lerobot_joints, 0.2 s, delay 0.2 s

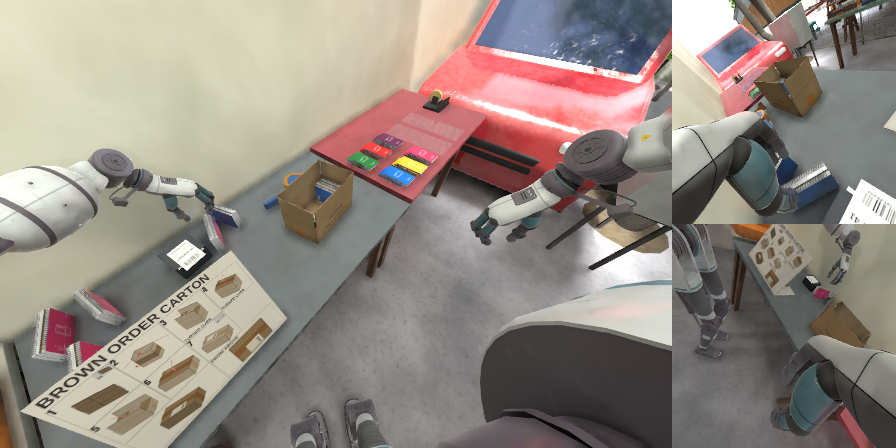R joints 7 124 -39 123 -39 30 94, 347 -529 271, -7 -24 -97, 36 90 -25, 37, tips 21 29 153, 29 86 154, 6 86 154. L joints 75 51 -77 73 110 -60 -64, 745 321 172, 0 0 -100, -29 96 0, 50, tips 21 -23 153, 30 -93 155, 6 -93 154. Torso joints 556. Base. Head -14 52. Camera 118 -19 770, 60 -15 -78, -25 -97 0
{"right_j1.pos": 6.7, "right_j2.pos": 123.6, "right_j3.pos": -39.3, "right_j4.pos": 122.6, "right_j5.pos": -38.5, "right_j6.pos": 29.8, "right_j7.pos": 94.3, "right_grip.pos": 31, "right_thumb_x.pos": 21.4, "right_thumb_y.pos": 29.1, "right_thumb_z.pos": 153.3, "right_index_x.pos": 29.3, "right_index_y.pos": 86.1, "right_index_z.pos": 154.1, "right_middle_x.pos": 5.7, "right_middle_y.pos": 86.4, "right_middle_z.pos": 154.2, "left_j1.pos": 75.1, "left_j2.pos": 51.3, "left_j3.pos": -76.7, "left_j4.pos": 73.2, "left_j5.pos": 110.4, "left_j6.pos": -59.5, "left_j7.pos": -63.6, "left_grip.pos": 42, "left_thumb_x.pos": 21.3, "left_thumb_y.pos": -22.5, "left_thumb_z.pos": 153.3, "left_index_x.pos": 29.9, "left_index_y.pos": -93.2, "left_index_z.pos": 154.7, "left_middle_x.pos": 6.1, "left_middle_y.pos": -93.1, "left_middle_z.pos": 154.2, "t1.pos": 556.3, "forward.pos": 0.0, "left.pos": 0.0, "turn_left.pos": 0.0, "pan.pos": -14.4, "tilt.pos": 51.7}

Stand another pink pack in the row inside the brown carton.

{"right_j1.pos": 6.6, "right_j2.pos": 123.6, "right_j3.pos": -39.1, "right_j4.pos": 122.6, "right_j5.pos": -38.5, "right_j6.pos": 29.8, "right_j7.pos": 94.4, "right_grip.pos": 31, "right_thumb_x.pos": 21.7, "right_thumb_y.pos": 29.4, "right_thumb_z.pos": 153.3, "right_index_x.pos": 29.3, "right_index_y.pos": 86.2, "right_index_z.pos": 154.1, "right_middle_x.pos": 5.7, "right_middle_y.pos": 86.5, "right_middle_z.pos": 154.1, "left_j1.pos": 73.2, "left_j2.pos": 50.0, "left_j3.pos": -76.2, "left_j4.pos": 70.9, "left_j5.pos": 110.3, "left_j6.pos": -58.7, "left_j7.pos": -65.6, "left_grip.pos": 42, "left_thumb_x.pos": 21.6, "left_thumb_y.pos": -22.4, "left_thumb_z.pos": 153.0, "left_index_x.pos": 29.9, "left_index_y.pos": -93.4, "left_index_z.pos": 154.8, "left_middle_x.pos": 6.1, "left_middle_y.pos": -93.2, "left_middle_z.pos": 154.1, "t1.pos": 556.2, "forward.pos": 0.0, "left.pos": -0.2, "turn_left.pos": 0.0, "pan.pos": -14.5, "tilt.pos": 51.7}
